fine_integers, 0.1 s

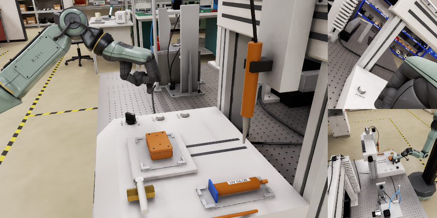R 620 89 202, 26 -7 -96, 93 -26 27, 0, tips 27 53 97, 23 57 149, 8 53 90, -13 49 80. Camera 526 -615 472, 17 89 -43, 98 -21 -3
61980,8907,20158,23214,17699,2423,0,2717,5295,9651,2323,5698,14870,799,5261,8989,-1338,4853,8005

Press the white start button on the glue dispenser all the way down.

60901,8892,22148,23228,17707,2374,0,2712,5304,9647,2320,5811,14877,781,5211,9036,-1355,4874,8026
